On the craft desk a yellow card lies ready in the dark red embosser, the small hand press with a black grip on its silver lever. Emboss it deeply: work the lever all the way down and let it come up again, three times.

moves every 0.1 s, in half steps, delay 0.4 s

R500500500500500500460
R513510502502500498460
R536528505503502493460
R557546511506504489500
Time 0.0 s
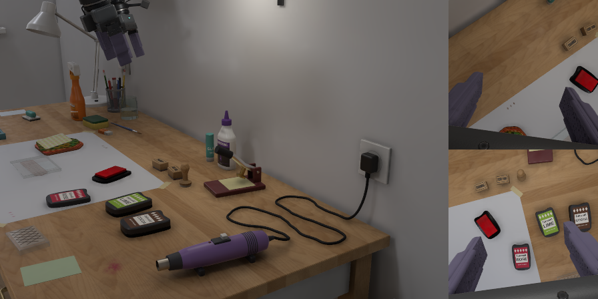C518 R437548566526595515549500413094e403461487 L428561668531594488480494402094e348486719

R574558514509504484500
R582564514509504482460
R584568514508504480460
R584568514508504480460
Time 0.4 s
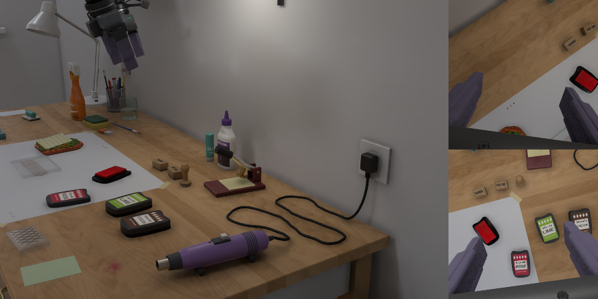C518 R442552566530594516548500412087e405464487 L428561668531594488480493402094e348486719

R586566513508504480463
R586566513510504480500
R584566514511504482500
R584566512509504482500
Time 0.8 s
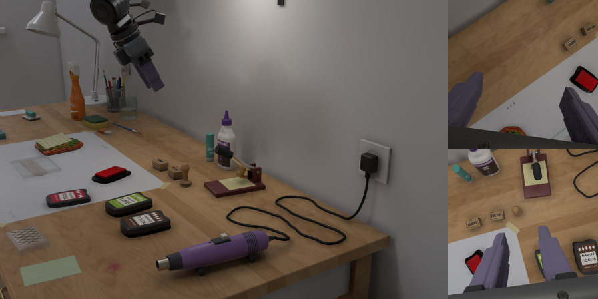C518 R458564569540589520546500411037e408477488 L428561668531594488480494402094e348486719

R584564514510504480500
R574556514509502482500
R557542509505502487500
R536524505504502491500
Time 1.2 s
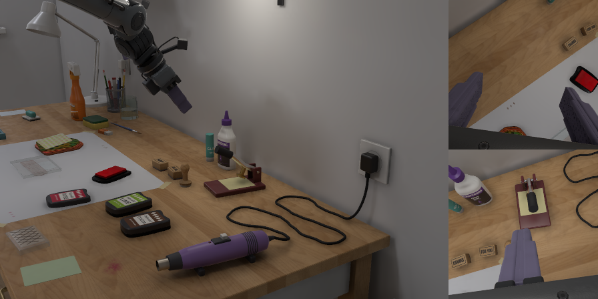C518 R479581572554581525543500410000e409493491 L428561668531594488480494402094e348486719

hold
R502500500
R502498500500500498500
hold
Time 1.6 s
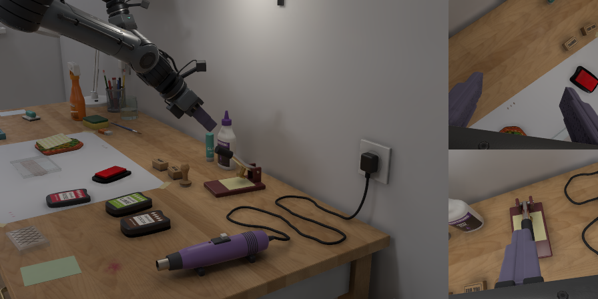C518 R492592574562574528541500409000e409509497 L428561668531594488480494402094e348486719

hold
R511512506
R529528513
R531544514
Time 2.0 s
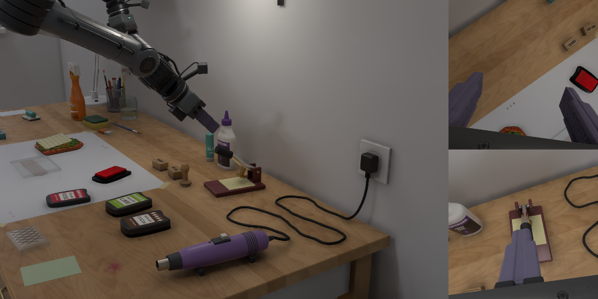C518 R494593575564572528541500409000e409511497 L428561668531594488480493402094e348486719

R522556510
R502562502
R484560493
R478556490
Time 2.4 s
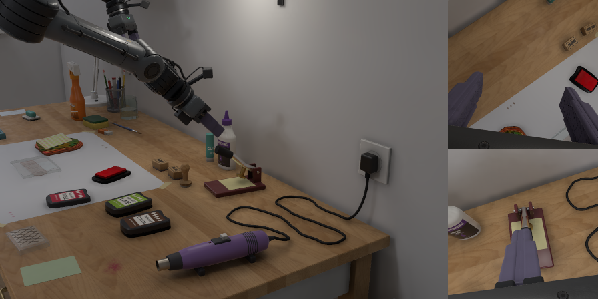C518 R497596576564572528541500409000e409514500 L428561668531594488480493402094e348486719

R484544493
R491530496
R495518497
R502494500
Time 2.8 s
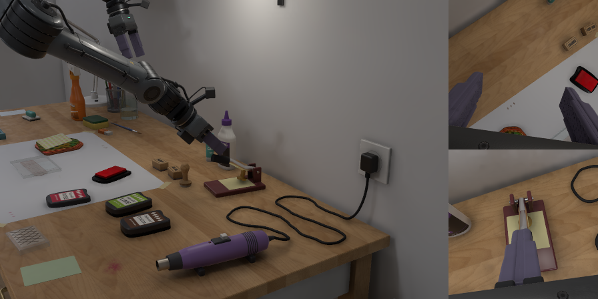C518 R498610576564572528541500409000e409522506 L428561668531594488480494402094e348486719

R509472502
R520448508
R527442513
R529448514
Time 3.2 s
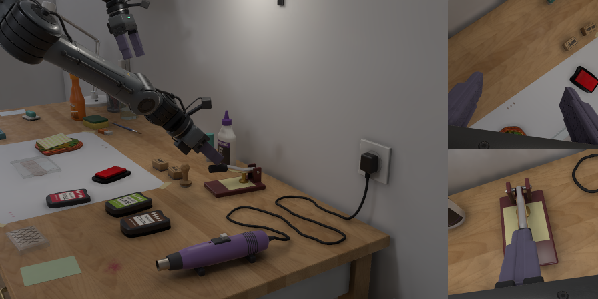C518 R496614575564571528541500409000e407525507 L428561668531594488480493402094e348486719

R527462513
R509488504
R484518493
R471542487
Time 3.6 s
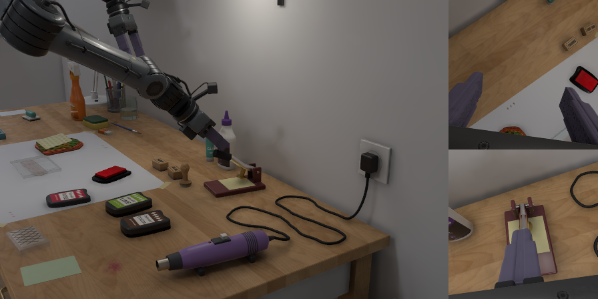C518 R500604577564572528541500409000e409521506 L428561668531594488480493402094e348486719

R469556486
R475554489
R484544493
R491528498
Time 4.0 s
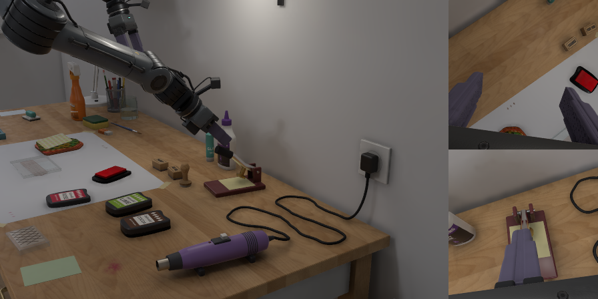C518 R501604577564572528541500409000e410520506 L428561668531594488480493402094e348486719

R496516499
R502494502
R509472504
R520450508
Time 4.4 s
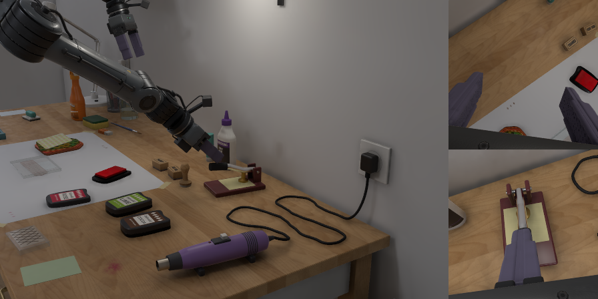C518 R496614575564572528541500409000e408524506 L428561668531594488480493402094e348486719

R527440513
R529448514
R527462511
R509488504
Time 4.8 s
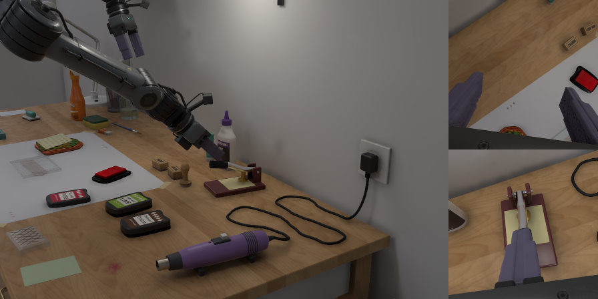C518 R497610576564572528541500409000e408523506 L428561668531594488480493402094e348486719

R486518493
R471544487
R469554486
R476552491
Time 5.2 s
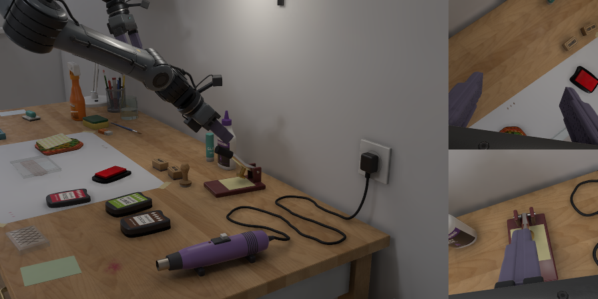C518 R503601578564572528541500409000e411520506 L428561668531594488480493402094e348486719

R484544493
R491530498
R496518499
R502496502
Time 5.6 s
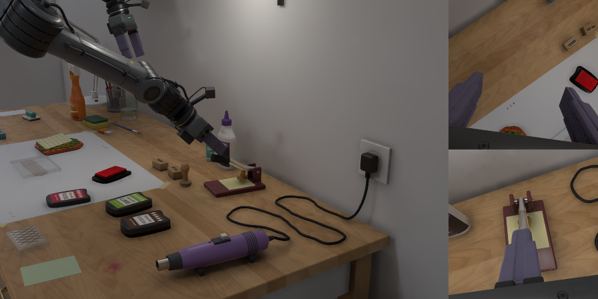C518 R498610576564572528541500409000e409522506 L428561668531594488480493402094e348486719

R507472505
R518448509
R529440513
R531448512
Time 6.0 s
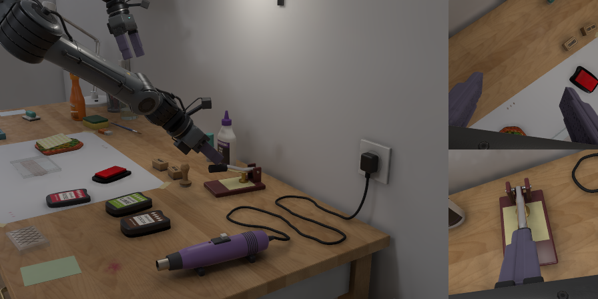C518 R496614575564571528541500409000e407525507 L428561668531594488480493402094e348486719

R527464511
R518478509
hold
R500498500
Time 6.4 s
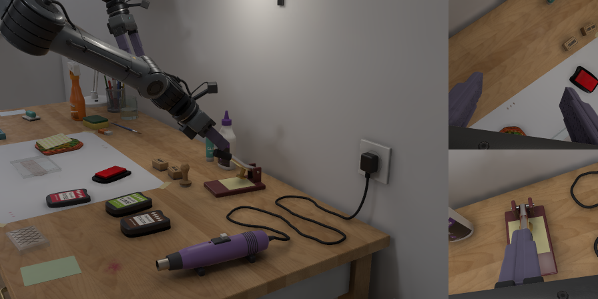C518 R501604577564572528541500409000e410521506 L428561668531594488480493402094e348486719

hold
R500500500500500500540
R495486497500500500540
R484462493500500500540
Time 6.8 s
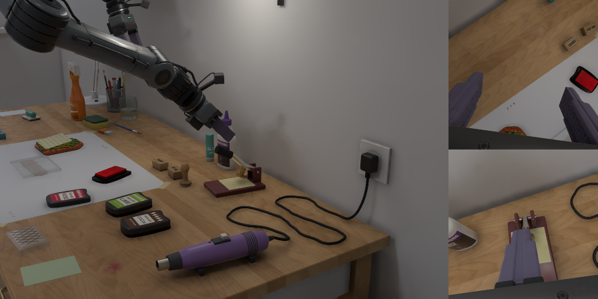C518 R504600579564572528541500409000e412520507 L428561668531594488480494402094e348486719

R471440486500500500540
R457428480500500500540
R444426475500500500540
R435432470500500502540
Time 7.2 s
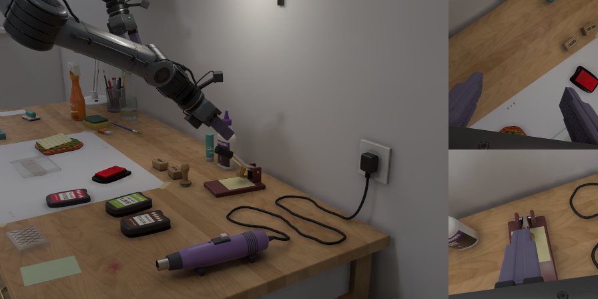C518 R503597578564572528541500409000e412519506 L428561668531594488480494402094e348486719

R438446474500500502540
R451462479500500500540
R469480488500500500526
hold
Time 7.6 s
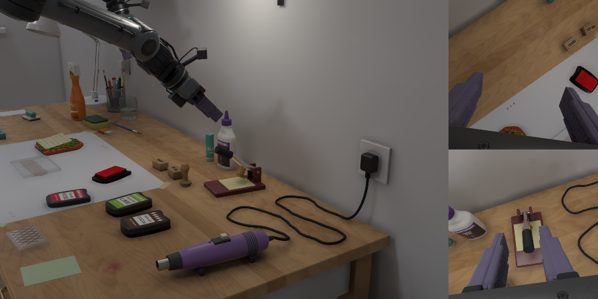C518 R492582573564572528540500409046e410505495 L428561668531594487480493402094e348486719

R498498500
hold
R500500500
hold
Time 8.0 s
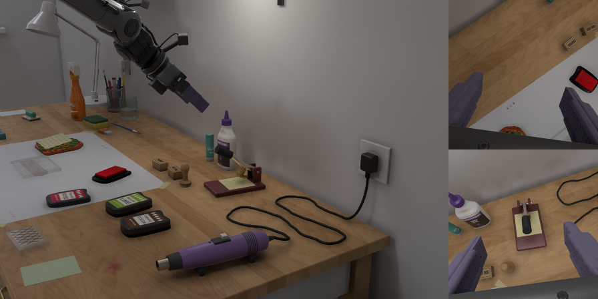C518 R483575570564572528540500408094e408488489 L428561668531594487480493402094e348486719

hold
hold
hold
hold
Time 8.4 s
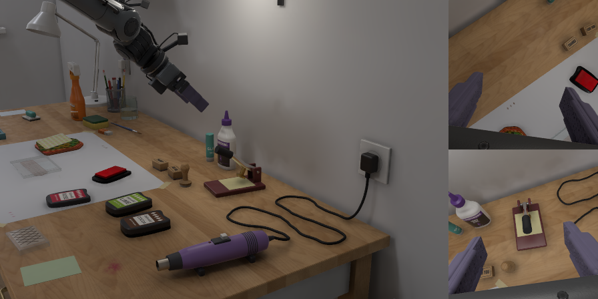C518 R483575570564572528540500408094e408488489 L428561668531594488480493402094e348486719

hold
hold
hold
hold
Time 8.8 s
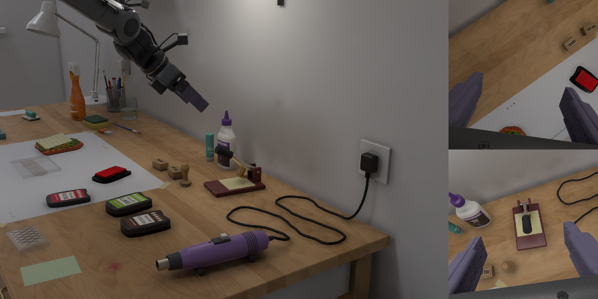C518 R483575570564572528540500408094e408488489 L428561668531594488480493402094e348486719

hold
hold
hold
hold
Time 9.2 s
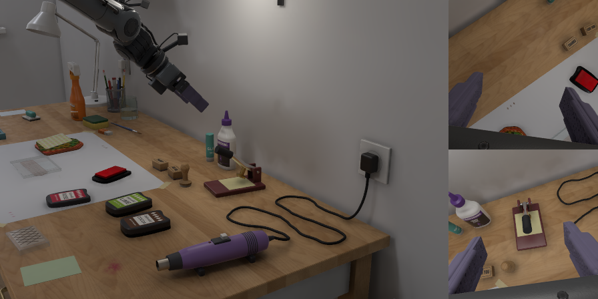C518 R483575570564572528540500408094e408488489 L428561668531594488480493402094e348486719

done
